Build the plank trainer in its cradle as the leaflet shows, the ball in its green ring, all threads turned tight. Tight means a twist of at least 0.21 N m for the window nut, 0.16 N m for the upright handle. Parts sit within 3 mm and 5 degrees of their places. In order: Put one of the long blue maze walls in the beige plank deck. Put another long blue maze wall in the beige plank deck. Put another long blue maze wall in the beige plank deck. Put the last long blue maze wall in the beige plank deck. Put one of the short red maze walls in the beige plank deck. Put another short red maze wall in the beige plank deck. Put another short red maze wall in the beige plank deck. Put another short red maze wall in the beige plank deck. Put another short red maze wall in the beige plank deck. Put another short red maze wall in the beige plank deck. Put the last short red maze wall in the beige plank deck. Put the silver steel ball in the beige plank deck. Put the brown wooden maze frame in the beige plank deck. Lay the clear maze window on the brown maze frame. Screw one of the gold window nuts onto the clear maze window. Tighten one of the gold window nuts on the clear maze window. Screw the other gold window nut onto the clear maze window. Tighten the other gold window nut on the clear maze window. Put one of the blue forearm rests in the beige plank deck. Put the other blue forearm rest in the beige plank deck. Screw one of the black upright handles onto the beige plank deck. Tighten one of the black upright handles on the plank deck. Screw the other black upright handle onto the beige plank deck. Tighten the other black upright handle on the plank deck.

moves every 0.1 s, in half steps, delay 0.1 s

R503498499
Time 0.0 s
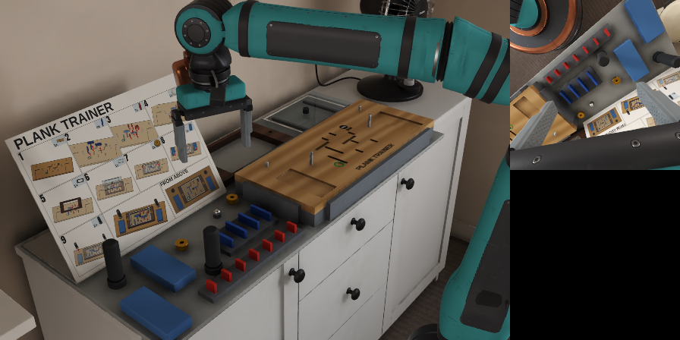C530 R481637494500600500409500458110

E510496
E536486
E568472
E595461
E604457
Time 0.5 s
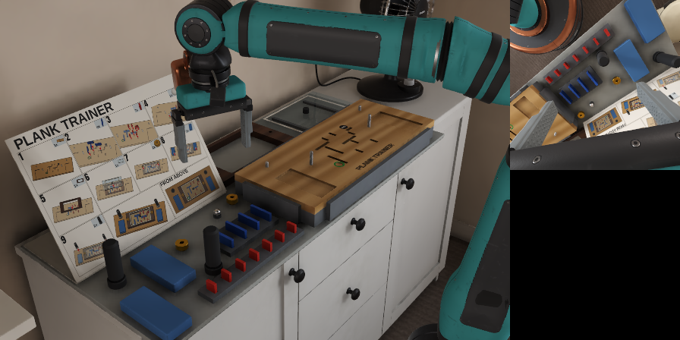C530 R481637494500600500409500458110

E591463
E560475
hold
hold
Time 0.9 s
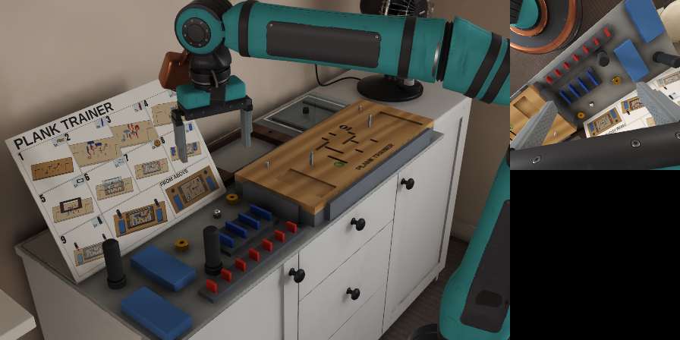C530 R481637494500600500409500458110

hold
hold
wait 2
E502502
E515517
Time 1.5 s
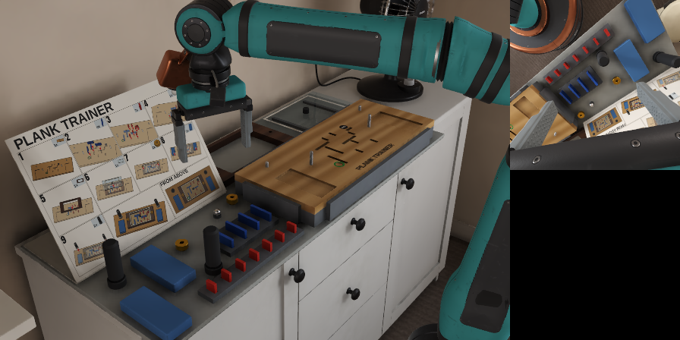C530 R481637494500600500409500458110

E540544
E571578
E601611
E623635
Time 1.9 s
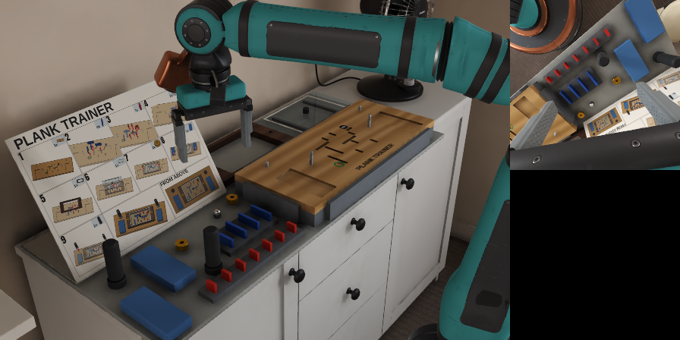C530 R481637494500600500409500458110

E634648
E633646
E620632
E596605
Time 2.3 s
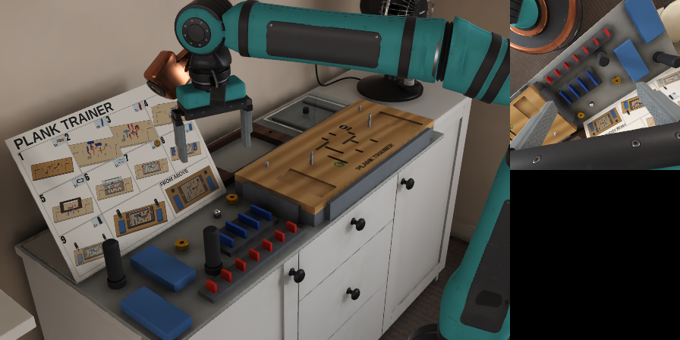C530 R481637494500600500409500458110

E563569
hold
hold
hold
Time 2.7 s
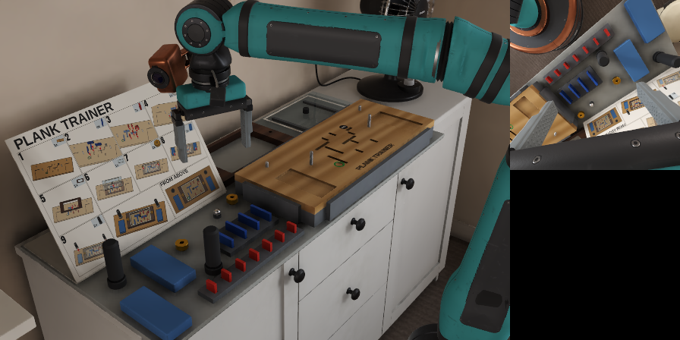C530 R481637494500600500409500458110

hold
hold
hold
R511512514500494500460
R520528533500488500460
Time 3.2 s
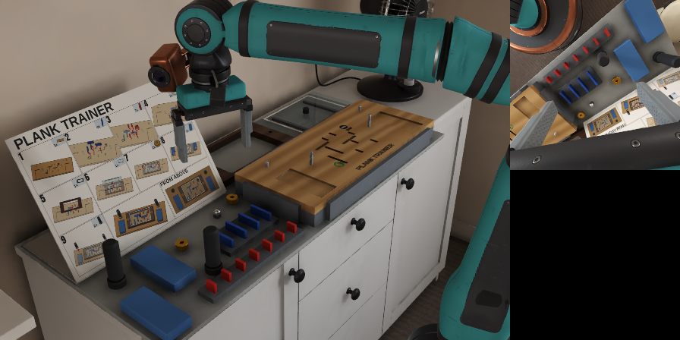C530 R481637494500600500409500458110

R534550560500480500460
R544566574500474500460
R549574585502470501462
R550578587502470501500
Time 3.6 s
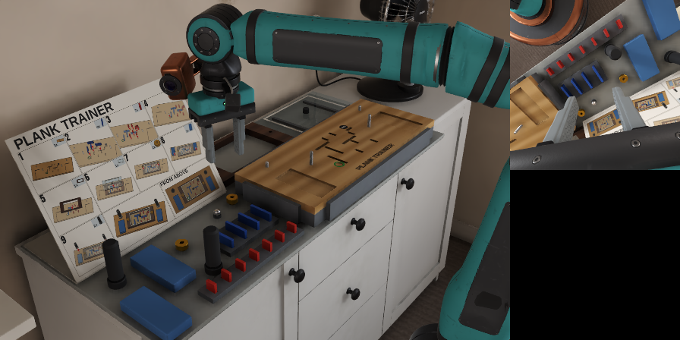C530 R485645503500600499414500449038

R550578587502470501500
R549580586501470498500
R545588578501474498500
R539598568501478498500
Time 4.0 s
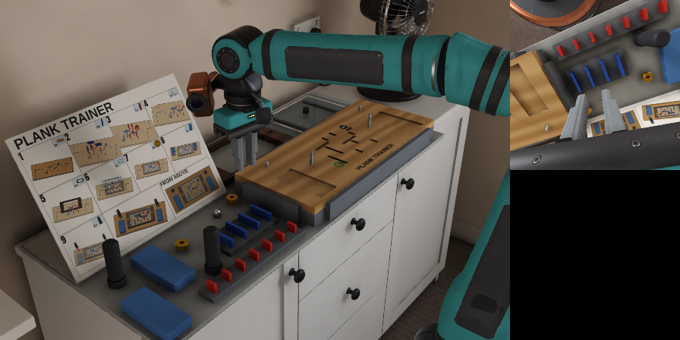C530 R494659519500600499425499434021

R530610548503484500500
R519616529503488500500
R510602513
R504578504
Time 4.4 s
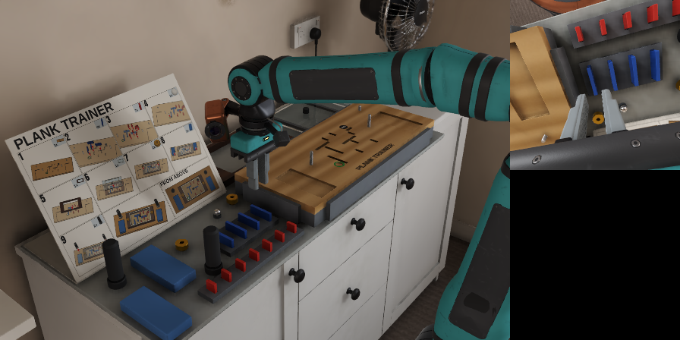C530 R500679529500600500433500425021

R503542500
R501518499
hold
hold
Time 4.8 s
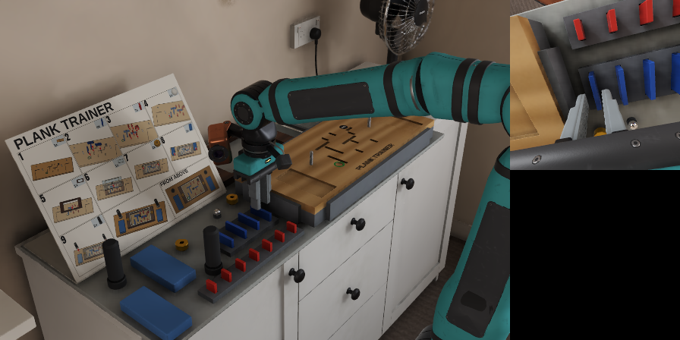C530 R500689530500600500434500425021

hold
hold
hold
R501496499
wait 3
R501508499
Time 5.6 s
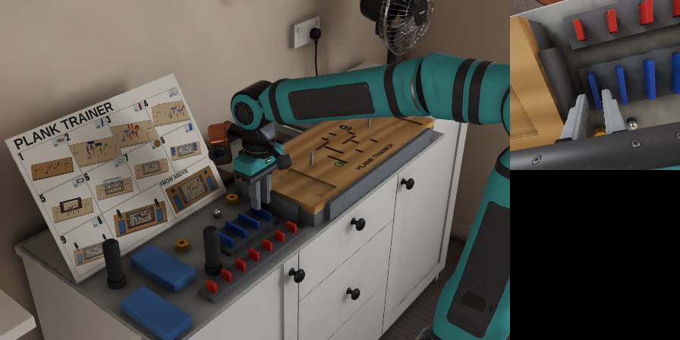C530 R500689530500600500434500425021

R501520499
R500528497
R500524497
R500514497
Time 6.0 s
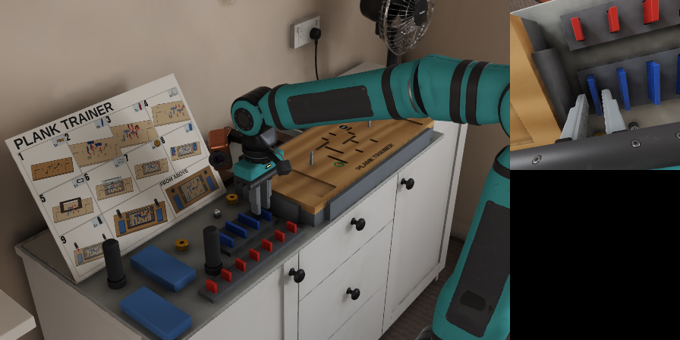C530 R500693530500600500434500425021

hold
hold
R503498500499500501480
hold
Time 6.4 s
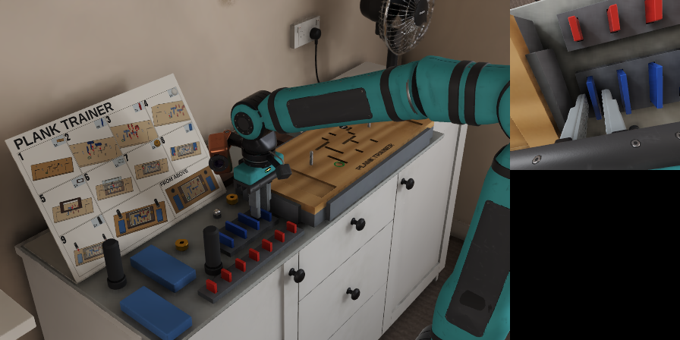C530 R500694529500600500434500425021

hold
hold
R500494497
R501468499
R504436502
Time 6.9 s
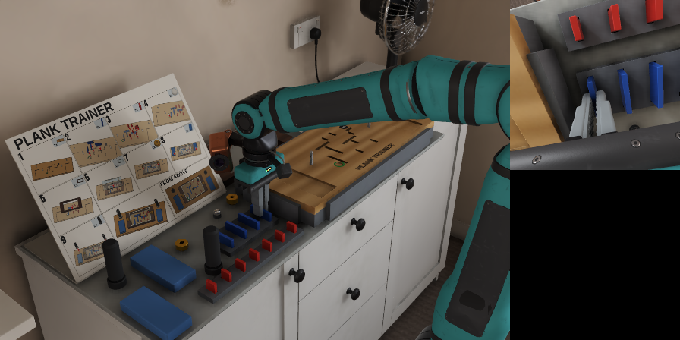C530 R500694530500600500434500425006

R519406515
R536398532
R563416557
R583442574
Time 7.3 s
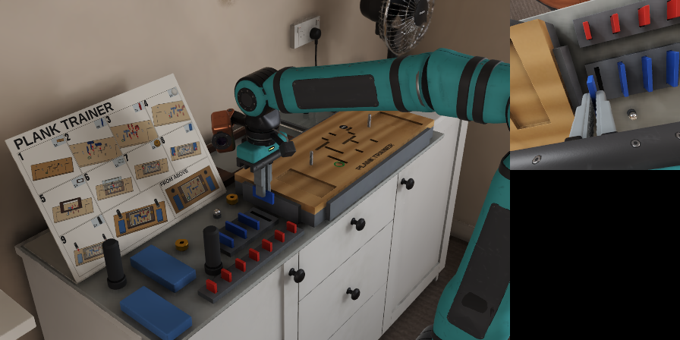C530 R503680532499600500434499425006

R596468584
R598478589
R599482591
R599484591
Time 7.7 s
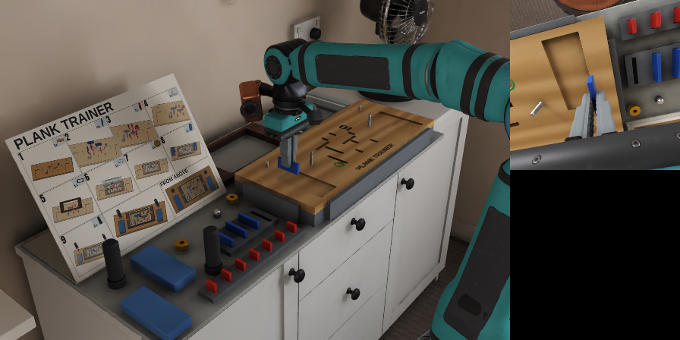C530 R518672546499600499434498425006

R600484591
R600488588503498497500
R593510581
R580536571
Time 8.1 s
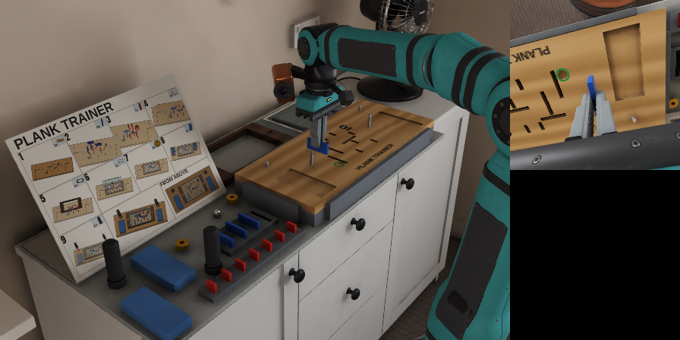C530 R536670563499600499434499425006

R553560547
R528564524
R508546506
R502522499
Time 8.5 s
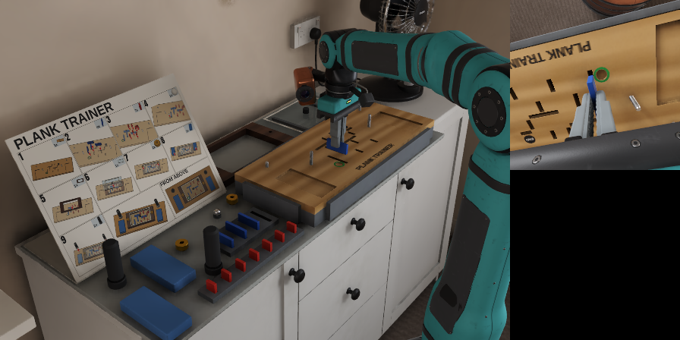C530 R547678573500600500435499424006

hold
hold
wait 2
R500502497
R500508497
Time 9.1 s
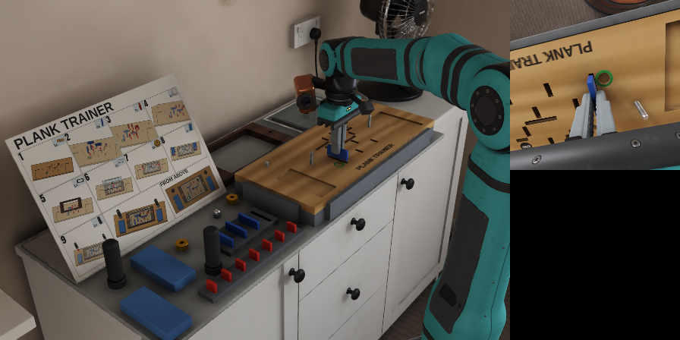C530 R547681573500600500435500424006

R500512497
R500512500
R500512500
R500512500
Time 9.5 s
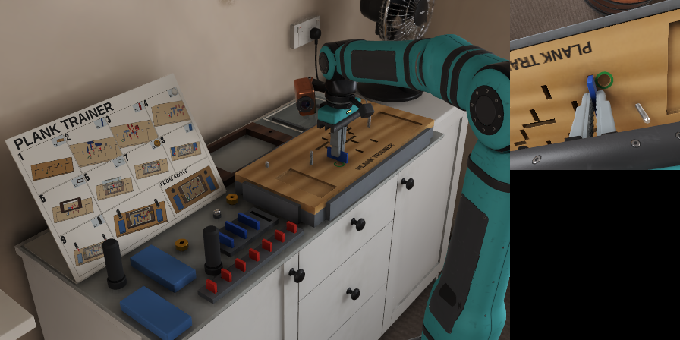C530 R547683573500600500435500424006

R500508497
hold
hold
R502498499
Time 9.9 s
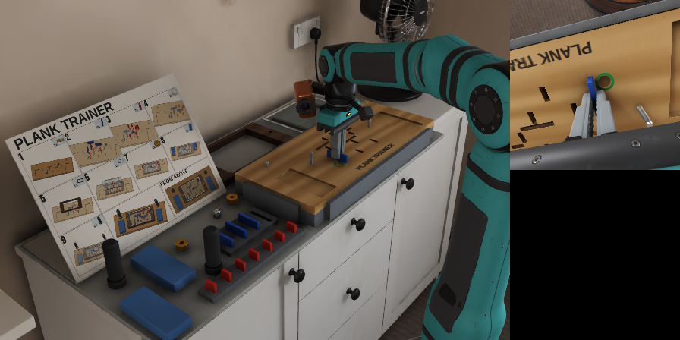C530 R547684573500600500435500424006

hold
hold
hold
R500498497500500500510
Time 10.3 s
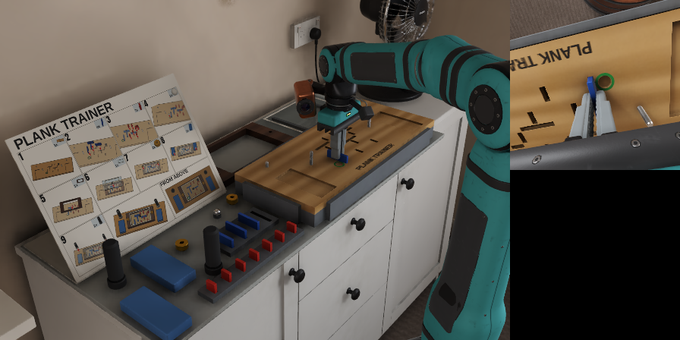C530 R547684573500600500435500424006

R499498498500500500509
R499496498
R499474498
R499450496
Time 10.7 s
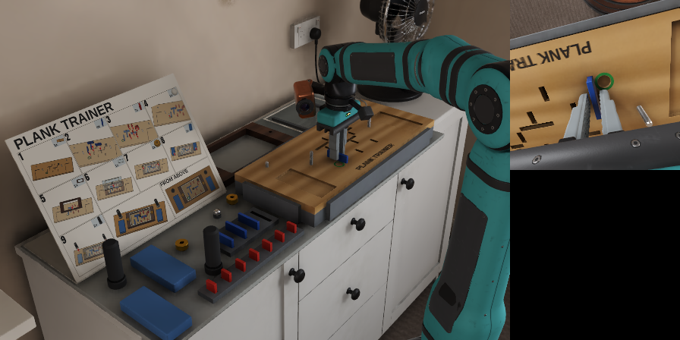C530 R546683573500600500435500424015

R481430479
R458430457
R434452436
R419484422
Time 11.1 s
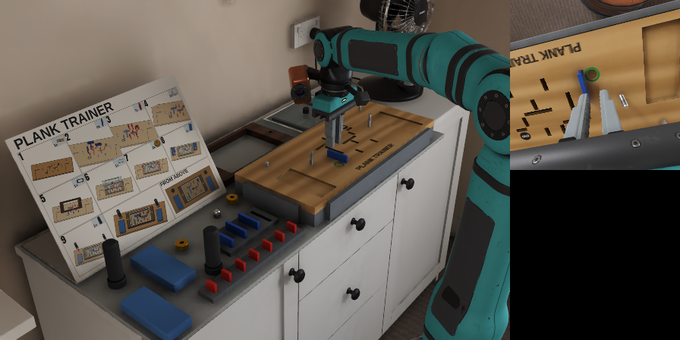C530 R542673568500600500435500424015

R413506414
R411514413498500501505
R412516412
R412516413
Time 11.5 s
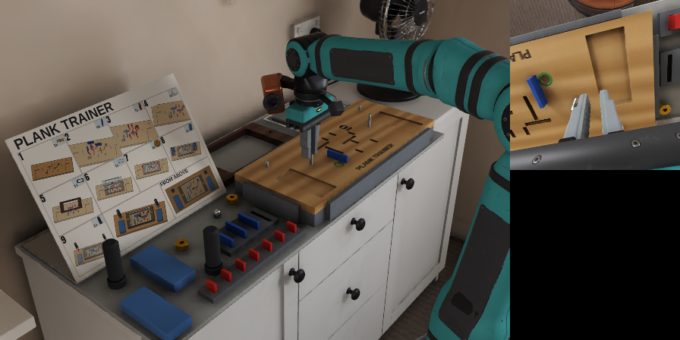C530 R526673554501600500435501424020

R412516410
R410514411
R410514411
R411518413
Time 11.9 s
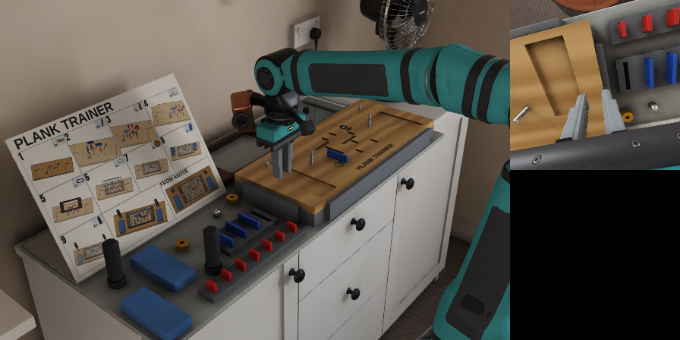C530 R510676538501600500435501424020

R416530417
R425544428
R449554449
R473556473
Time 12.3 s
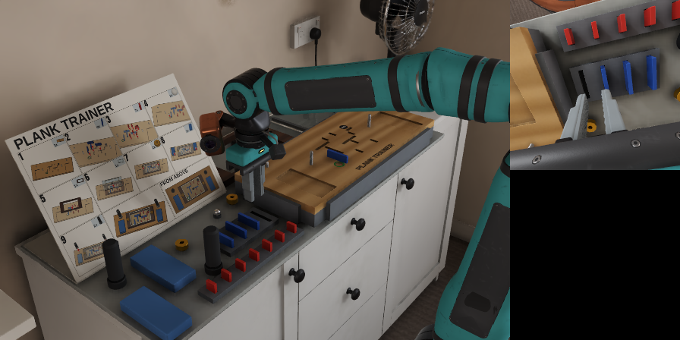C530 R496682524501600500435501424020

R494542490
hold
hold
hold
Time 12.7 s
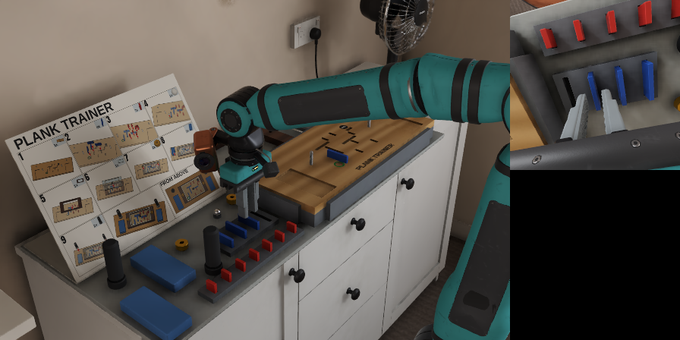C530 R493689522500600500435500424020

hold
R500510500
R500522500
R501530502
R503526500
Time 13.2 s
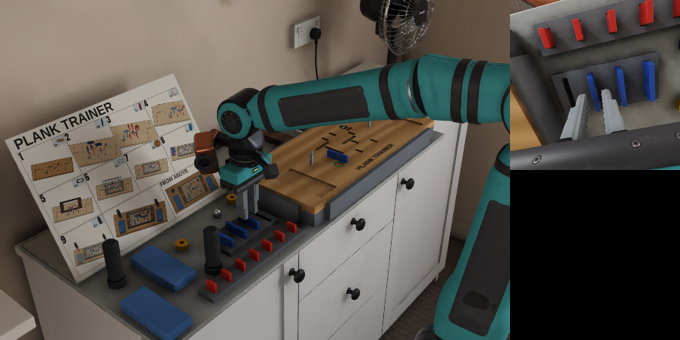C530 R493691522500600500435500424020

R500516500
R501506499
R501500499
R501498499500502500480
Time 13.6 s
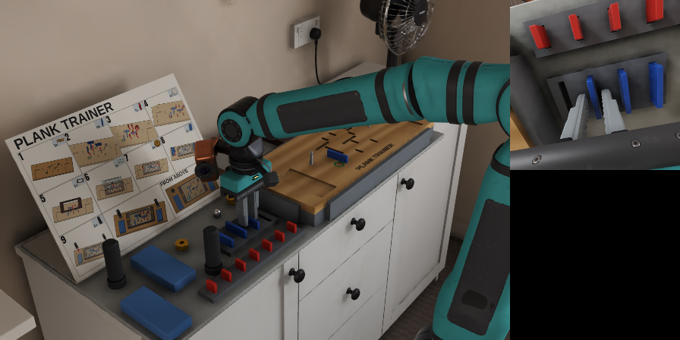C530 R493695522500600500435500424020

hold
R501498499
hold
R501492499
R503468500
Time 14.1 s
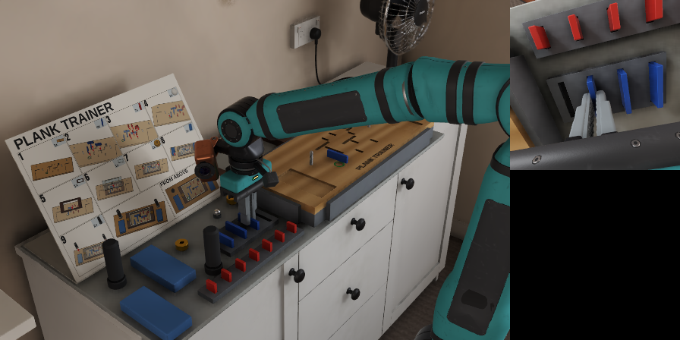C530 R493694522500600500434500425006

R503440503501496501500
R513416518501488501500
R526412533500476500500
R538434552500466500500
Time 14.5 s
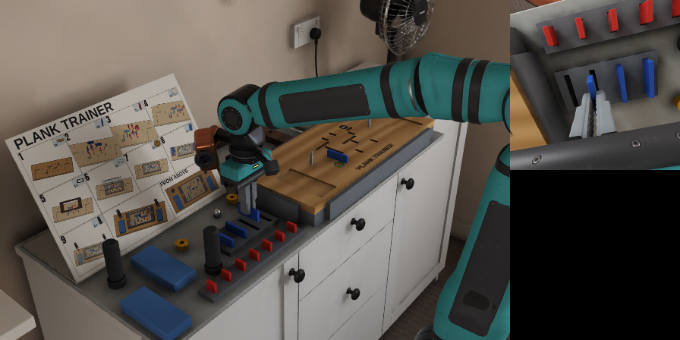C530 R494686523499600500436500423006

R543460560502460499500
R545478564502458499500
R545482564501456497500
R545484565501456497500
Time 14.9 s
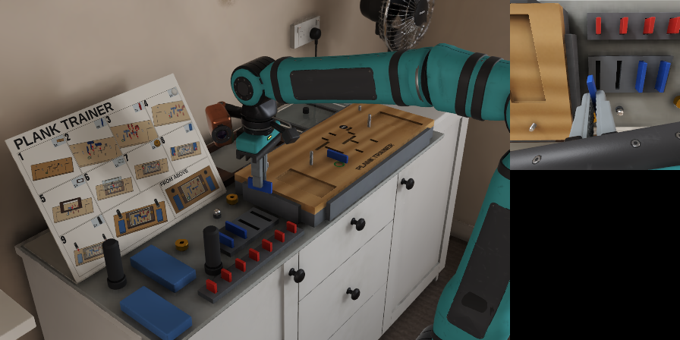C530 R501677533499600500456500410006

R546484566502456499500
R546484565500456500500
R547484565500456500500
R546484566502456498500
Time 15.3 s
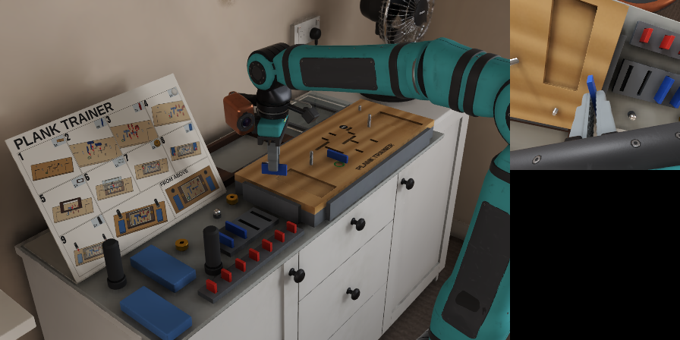C530 R509674545499600500482500402006

R546484565502456498500
R546482564502456498500
R545482564500458500500
R544484566500458500500
